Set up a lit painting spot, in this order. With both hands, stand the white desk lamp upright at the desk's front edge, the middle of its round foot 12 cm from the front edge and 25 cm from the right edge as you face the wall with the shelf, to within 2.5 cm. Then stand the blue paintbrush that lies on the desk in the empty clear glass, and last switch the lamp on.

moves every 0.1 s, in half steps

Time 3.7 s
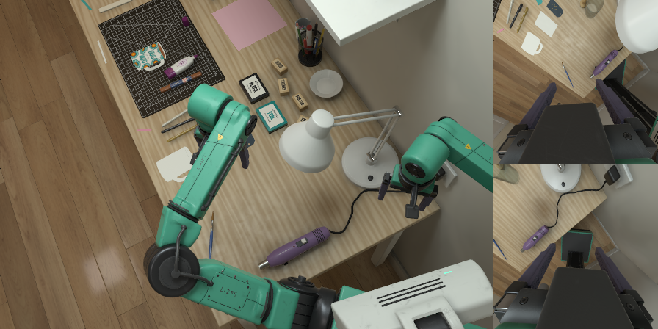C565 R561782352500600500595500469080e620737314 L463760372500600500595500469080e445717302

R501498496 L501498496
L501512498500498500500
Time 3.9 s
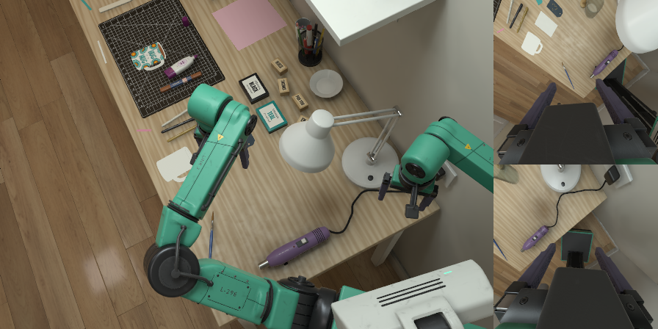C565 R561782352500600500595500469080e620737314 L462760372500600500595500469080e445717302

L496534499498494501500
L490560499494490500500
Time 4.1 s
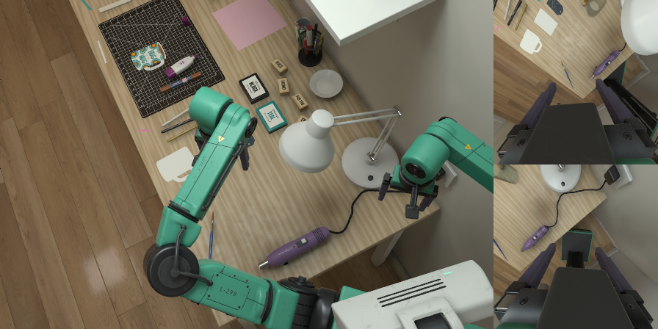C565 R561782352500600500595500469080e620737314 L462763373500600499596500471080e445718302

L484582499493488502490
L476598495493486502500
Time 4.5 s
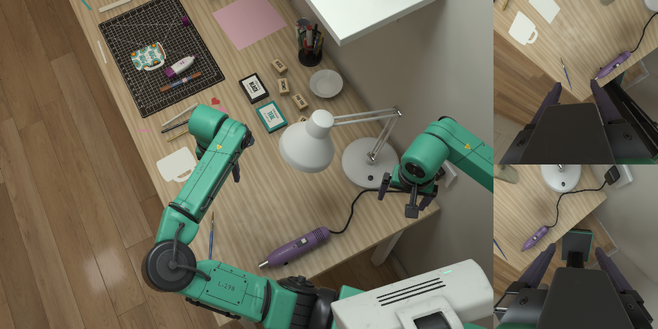C565 R560782352500600500595500469080e620737314 L456787372499600492598499482058e443722303

L461610478493486502487e497510503
L459610475493488502500
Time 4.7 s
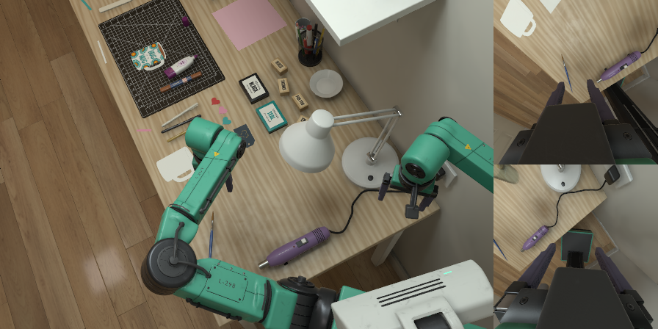C565 R561782352500600500595500469080e620737314 L453796370500599490599499486045e442723303

L458610473495488503489
L459608471497490503500
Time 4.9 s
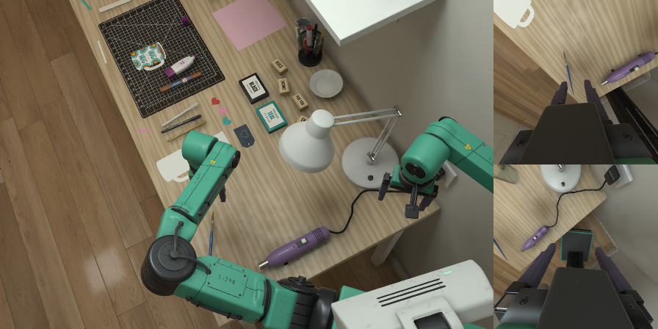C565 R560782352500600500595500469080e620737314 L447811367499599487600499491034e442725304

L461604470498492501500
L467596471498492501500
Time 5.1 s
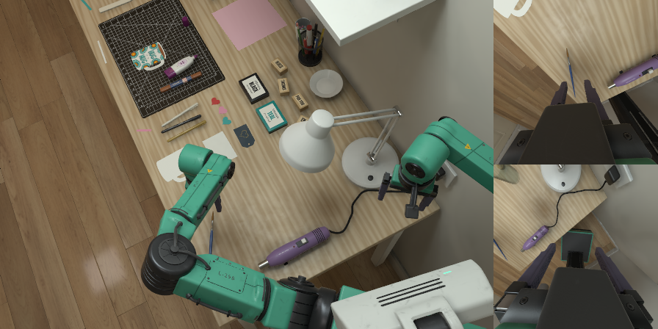C565 R560782352500600500595500469080e620737314 L443822364500599485600499494034e441728305

L472586475498494501500
L479574479499496502500
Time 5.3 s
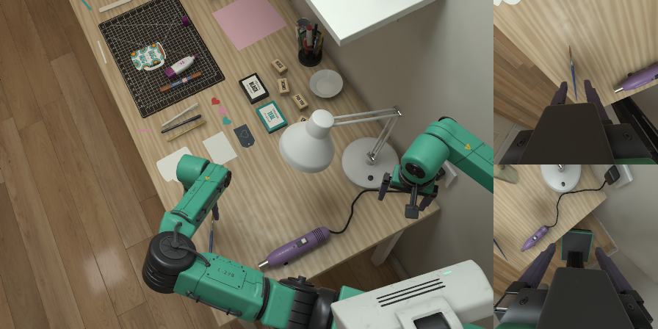C565 R560782352500600500595500469080e620737314 L441829362500599484600499496034e441731307

R502500499 L484562483
L492548485499498502500
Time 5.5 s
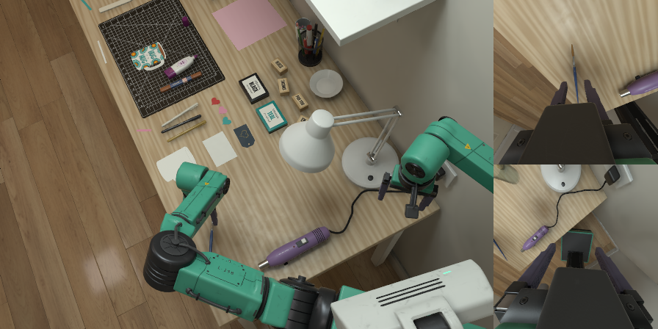C565 R560782352500600500595500469080e620737314 L439836360500599484600500497034e440734308

L497536489
L498522493
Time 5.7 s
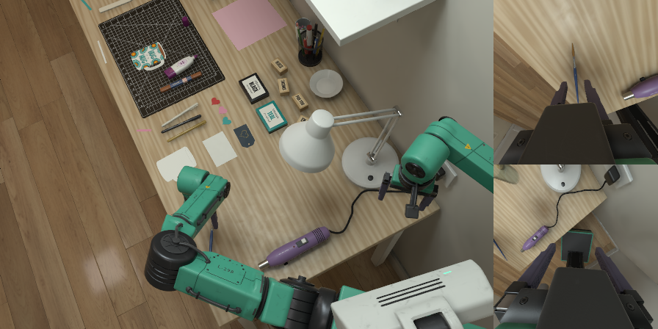C565 R561782353500600500595500469080e620737314 L439841359500599483600500498034e440736309

hold
hold
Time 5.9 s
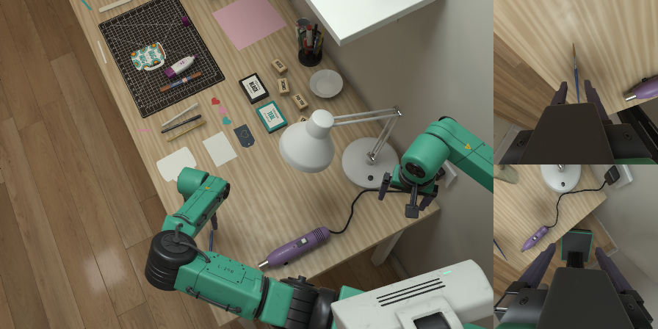C565 R561782353500600500595500469080e620737314 L438842359499599483600500497034e440737310

R501498496
L502498499
L502502499
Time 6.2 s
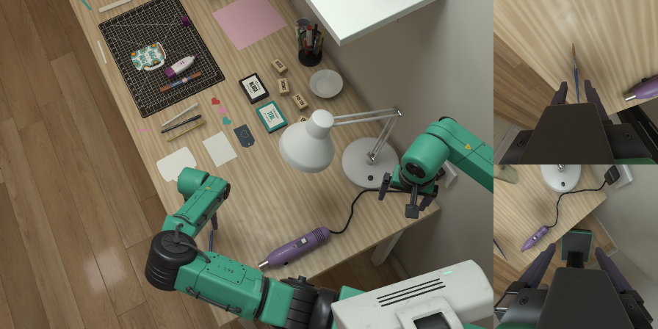C565 R561782352500600500595500469080e620737314 L438842359499599483600500497034e440737310

L501516496
L502530494
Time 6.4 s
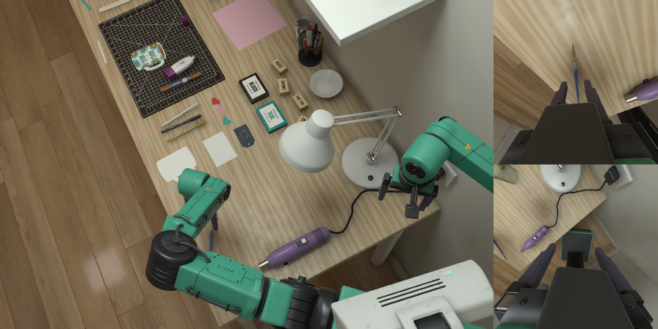C565 R561782352500600500595500469080e620737314 L439844359500599483600500497034e440738310

L502538492502502501500
L500540492
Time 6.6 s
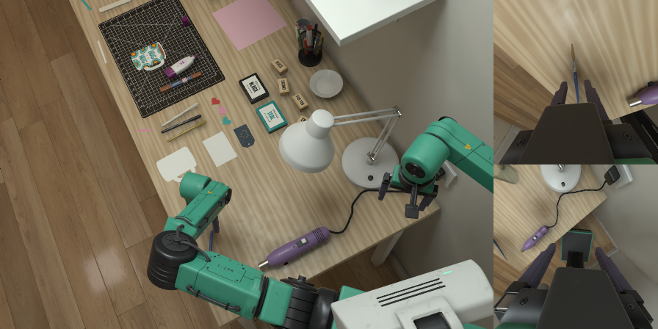C565 R561782352500600500595500469080e620737314 L439849358499599484600500497034e440740311

L500536492
L502532492
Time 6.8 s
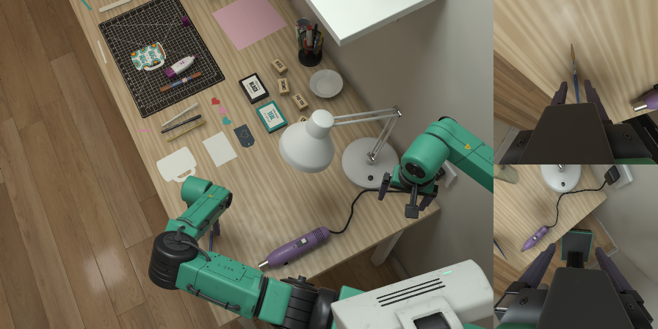C565 R560782352500600500595500469080e620737314 L439853358499599484600500497034e440743311

L502526494
L502522494
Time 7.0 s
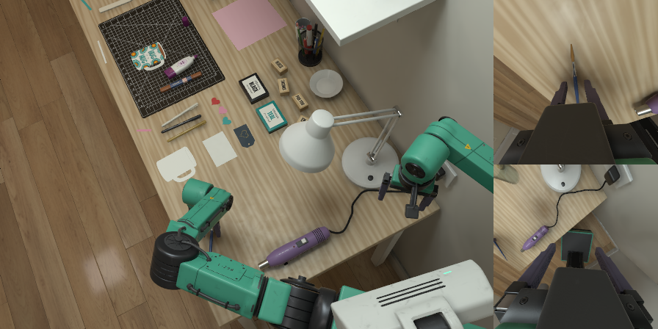C565 R561782352500600500595500469080e620737314 L439856357499599484600500497034e440745312

L502516494
L499510496
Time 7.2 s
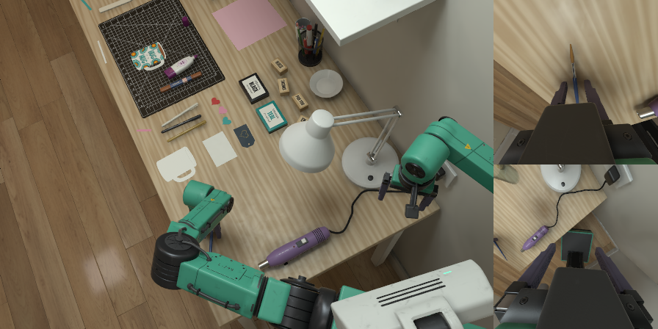C565 R561782352500600500595500469080e620737314 L439858357499599484600500497034e440747312

L501504496
hold
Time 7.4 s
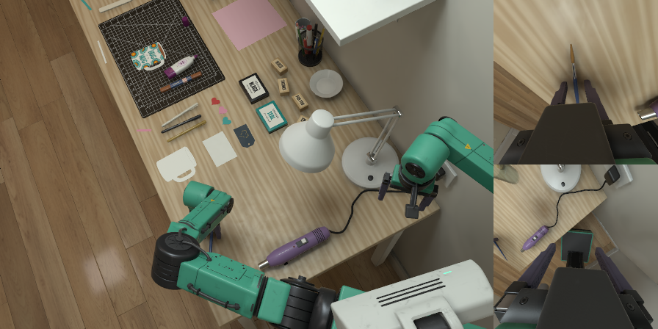C565 R561782352500600500595500469080e620737314 L439858357499599484600500497034e440747312

hold
L501498498500500500466
hold
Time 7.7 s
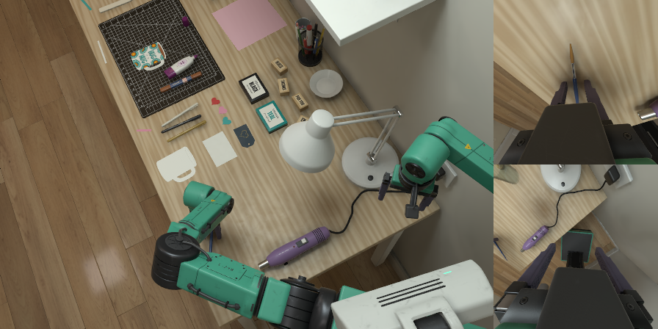C565 R561782352500600500595500469080e620737314 L439858357499599484600500497034e440747312

hold
hold
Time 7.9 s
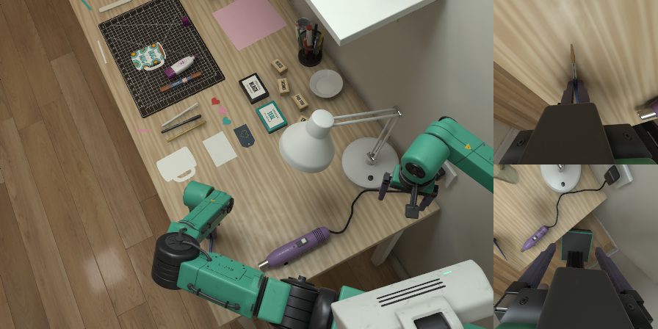C565 R561782352500600500595500469080e620737314 L439858357499599484600500497008e440747312

hold
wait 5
L501496496
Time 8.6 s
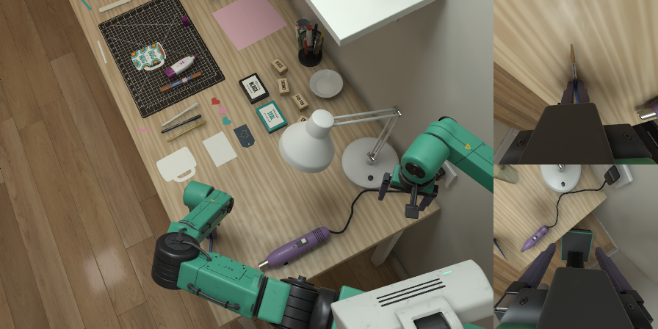C565 R561782352500600500595500469080e620737314 L439858357499599484600500497008e440747312

hold
hold
hold
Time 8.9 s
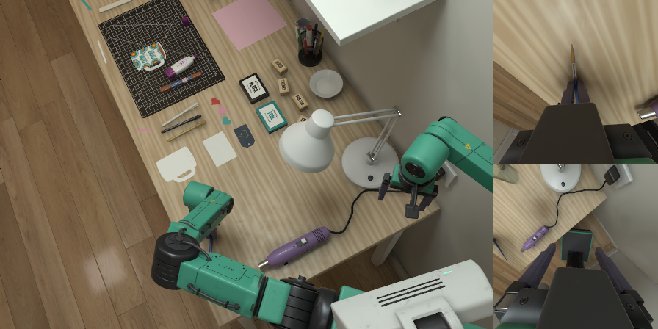C565 R561782352500600500595500469080e620737314 L439858357499599484600500497008e440747312

L506480502500498500500
L512460508500492500500
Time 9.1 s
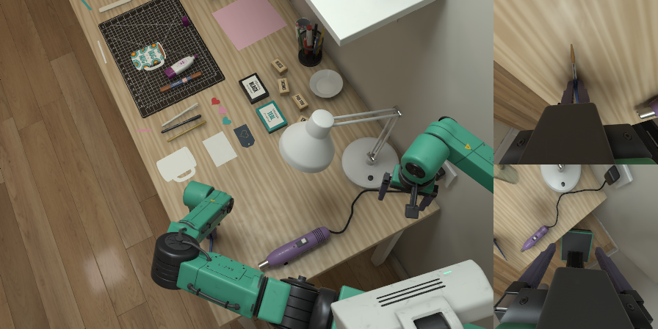C565 R560782352500600500595500469080e620737314 L439857357499599484600500497008e440746312

L526450524500482500500
L542450542501470498500
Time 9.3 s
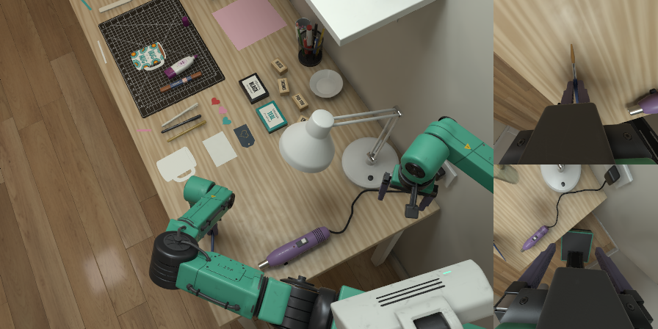C565 R561782352500600500595500469080e620737314 L441852359500599484600500503008e440744311

L558460557501456498500
L570472567500448500500
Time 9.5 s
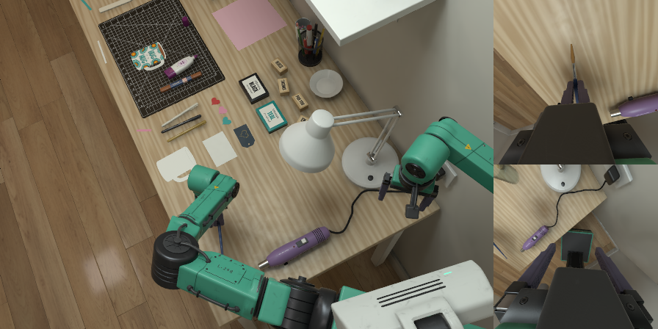C565 R561782352500600500595500469080e620737314 L447847365503599485598500519008e440746312

L576484568500444500500
L579492565500440500500
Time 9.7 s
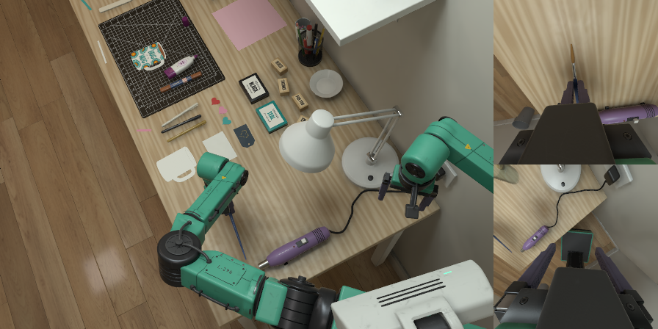C565 R561782353500600500595500469080e620737314 L455845373506599485592500538008e441754315

L580502555500440500500
L576508546502442501500
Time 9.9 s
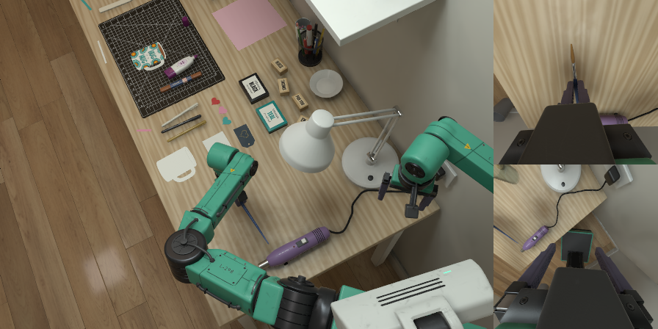C565 R560782353500600500595500469080e620737314 L461845378509599486585500553008e444762318

L569514535502446501500
L562518525502452499500
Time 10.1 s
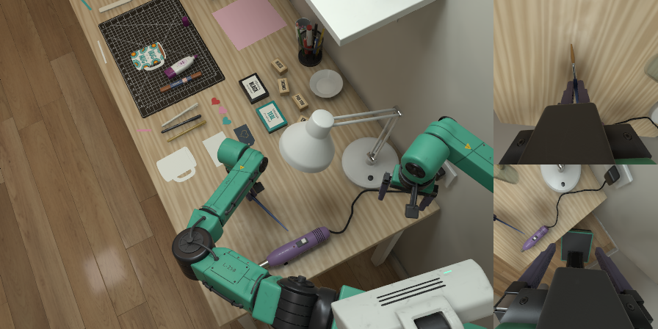C565 R561782352500600500595500469080e620737314 L471847384512599488568501573008e447767320

L552524513502458499500
L543524502502462501500
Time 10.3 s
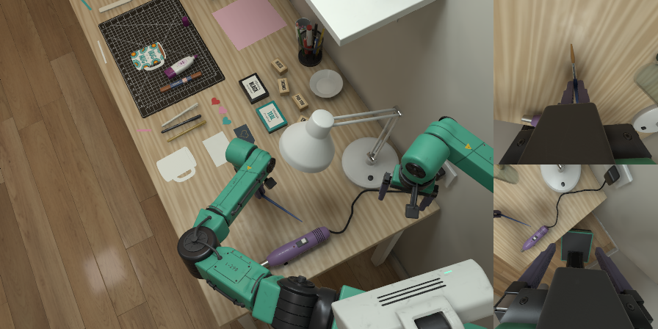C565 R561782352500600500595500469080e620737314 L477850386514599491556500583008e449770321

L533526493502470501500
L526528489501478498500
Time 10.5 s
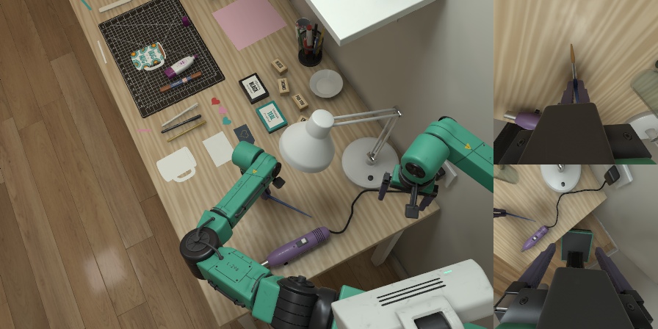C565 R561782352500600500595500469080e620737314 L480853385514599493546500589008e450772321

L518526489501486498500
L509520492500492500526
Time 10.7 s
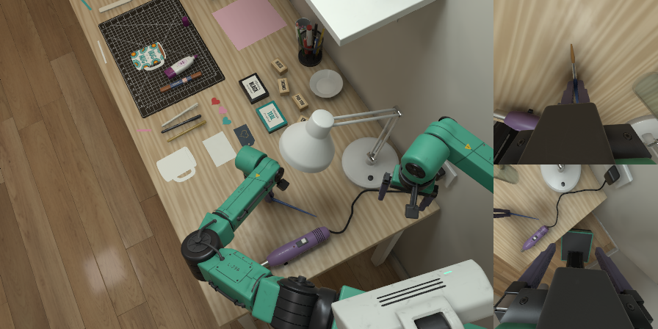C565 R561782352500600500595500469080e620737314 L482856384516599494540500592008e450773321

L504510495
hold
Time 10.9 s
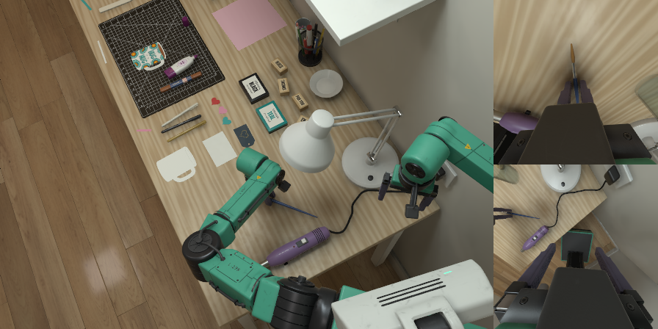C565 R561782352500600500595500469080e620737314 L483857384515599494539500592031e450774321

hold
hold
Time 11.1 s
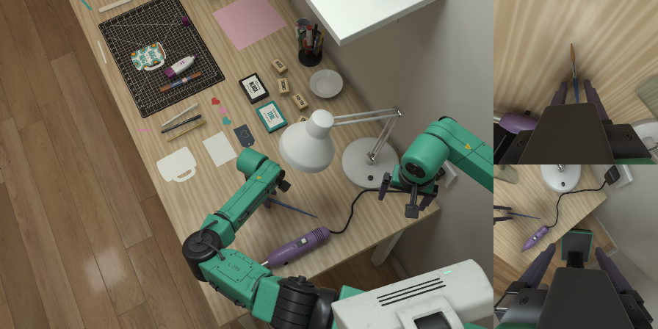C565 R561782352500600500595500469080e620737314 L483857384515599494539500592034e450774321

hold
R487476500503506503500 L501488496
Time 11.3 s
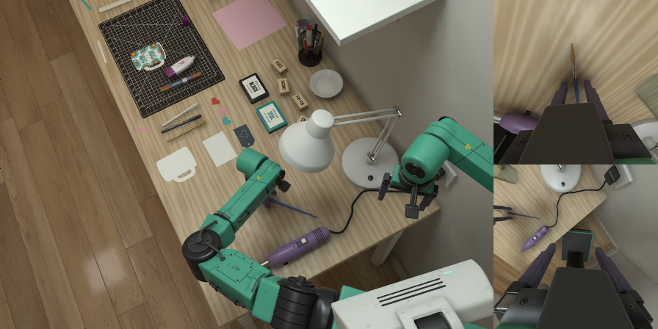C565 R561782352500600500595500469080e620737314 L483857384515599494539500592034e450774321

R472452504504514507500 L501478498502502499500
R452430509506526514500 L502468501506506493500
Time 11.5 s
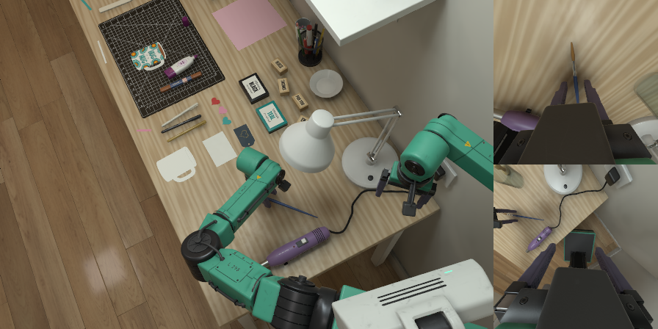C565 R558777353498600501594503465080e618735314 L483855384516599494540499592034e449772320

R433416514506538521500 L503462503509510490500
R421406518505552531500 L509460505513514485500
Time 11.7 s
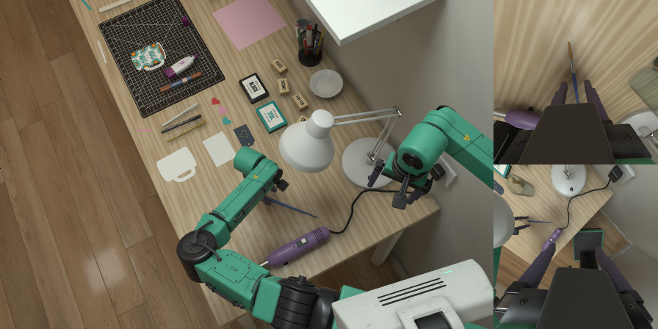C565 R551768355491599504587510453080e614731315 L483852385519598497543495590034e447769319

R417406521505564539500 L514462508516516480500
R420414524499568546500 L516466509517518478500
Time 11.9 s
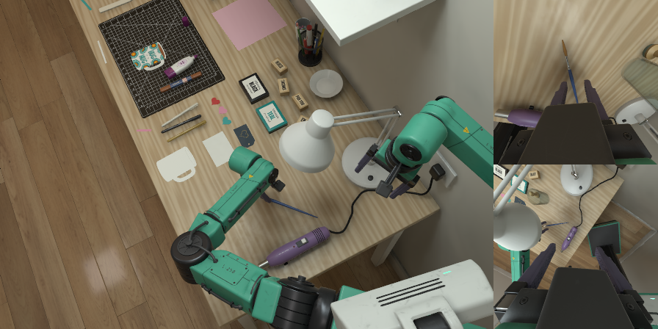C565 R544761357482598508577519439080e610728315 L484849385524597500546489588034e445766318

R424424523494568548500 L518470510519516479500
R431434523487566550500 L521476513521512479500
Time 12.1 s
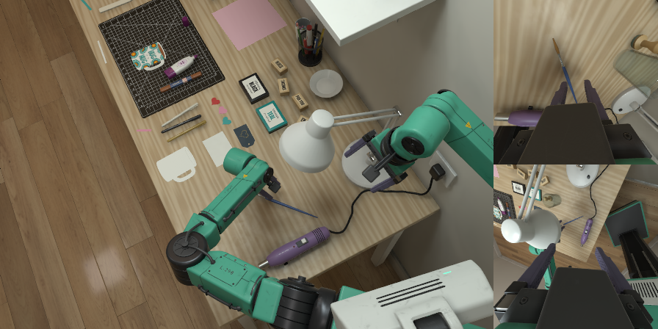C565 R533750360466593514549530418080e607727316 L486845387533594506551476583034e444762317

R437440523480564553500 L522480511521510479500
R441446522473560555500 L523482513521508479500
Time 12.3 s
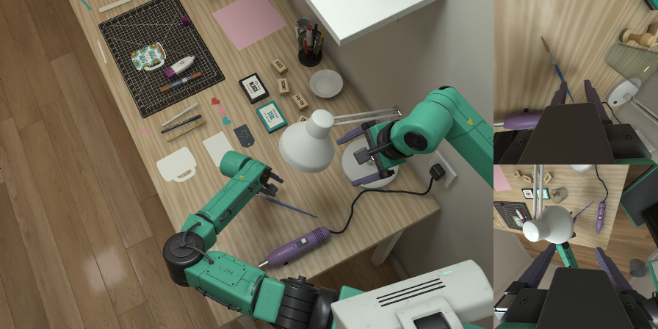C565 R528745362456588516530531410080e606727316 L488843388539592510552469580034e442759316

R444450521469556554500 L524484511520506481500
R450456521463554554500 L526484512520504481500
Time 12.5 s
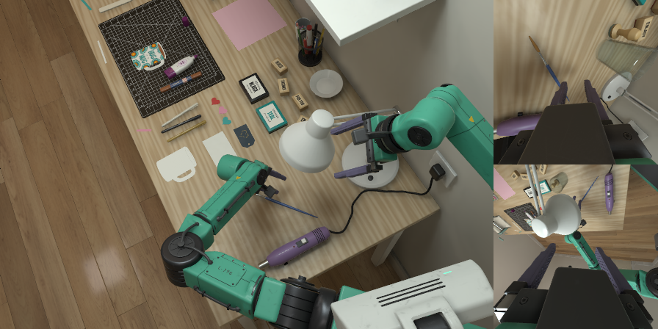C565 R520738365441578519498521402080e605728317 L491841390547586517551457574034e442757315

R453460519459552554500 L528486512522504482504
R457462518455548553500 L530486513522502483500
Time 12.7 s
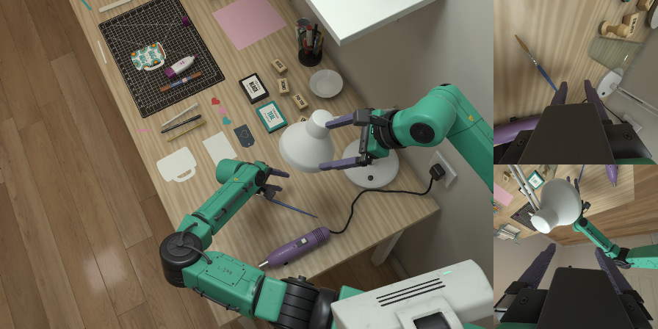C565 R516735367433571519481509402080e605731317 L493840391552583522549450571034e441756315

R461464518453544553500 L528488512521500485507
R466468517449540552500 L528488510519500485500
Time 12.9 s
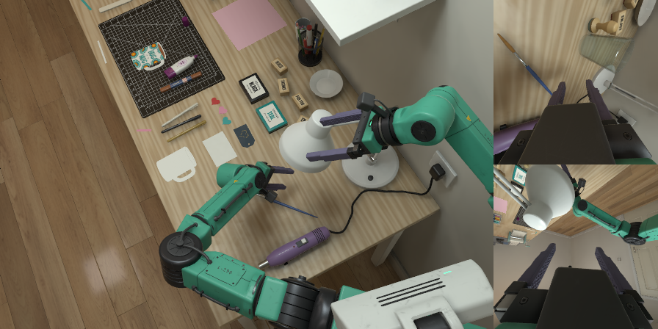C565 R511731369423561520465487407080e605734318 L496839393557577528547442567041e441755314

R468470517447536551500 L530488511519500487503
R470472518445534550500 L532488512520498487500
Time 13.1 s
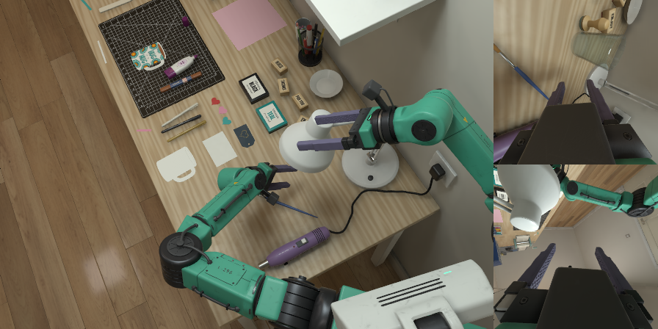C565 R508728372416550521457462418080e605737319 L499838394561572533543435562044e441756314

R474474517443532552500 L532490512520498487503
R478478517439530551500 L532488512520496487500
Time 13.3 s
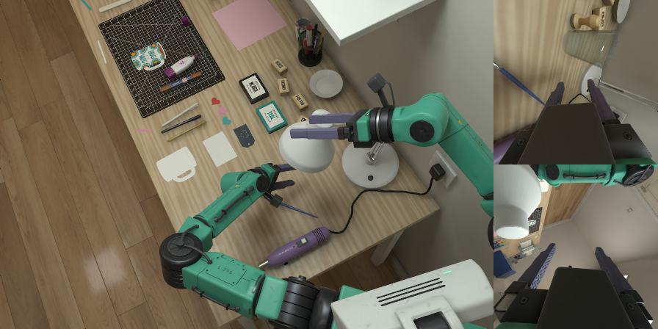C565 R503725374409535523458433438080e605741320 L503837396564565540539427556047e441757314

R482480520440528549500 L532488512520496489503
R482482518438526548500 L535486510520496489500
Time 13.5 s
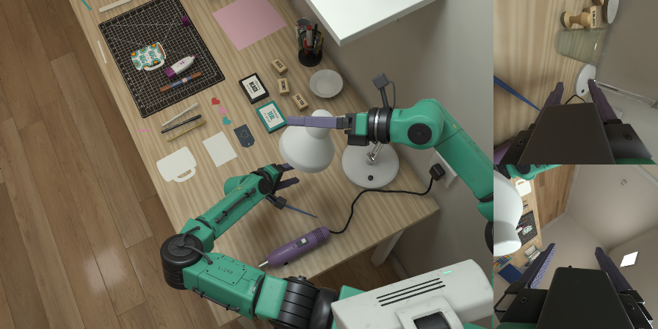C565 R501723377407524526467415460080e604745320 L506836398566559546535422551050e441758314

R486484519437524550500 L535484510520494489503
R490488520437522550500 L535484510522494490500
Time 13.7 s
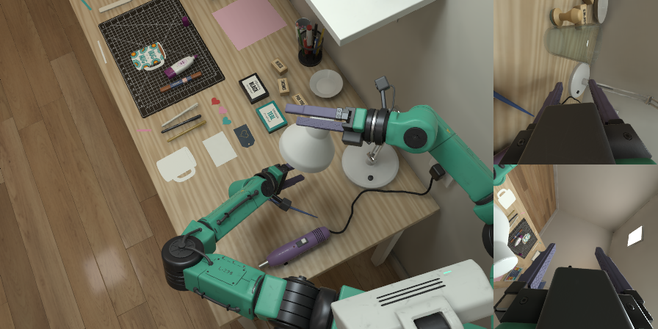C565 R499721379406514530481403484080e604748320 L510835399568553551531417546053e442760313

R494490521437522550500 L535484510521494492504
R496492520437520550500 L537480509521494492500
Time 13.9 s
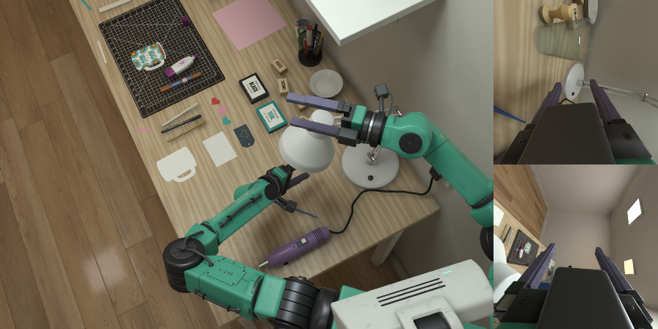C565 R498720382407504535499400509080e605751320 L513833401568547556527413540057e442763313

R500496521438520548500 L538476511524492490503
R505498525438522548500 L539476510526492491500
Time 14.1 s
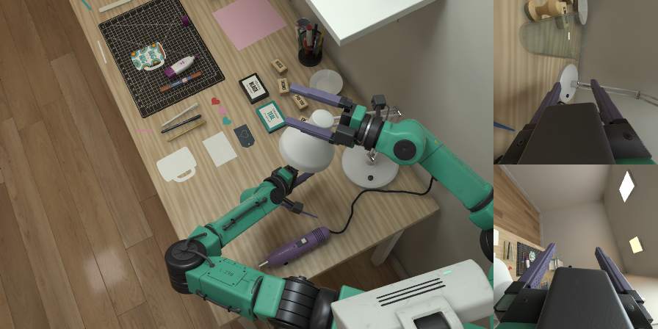C565 R498720385409497542518407531080e605752320 L517831402568540562523409533060e443766313

R508502523437522550500 L539472510527490493504
R508506521437522550500 L539466510529490492500
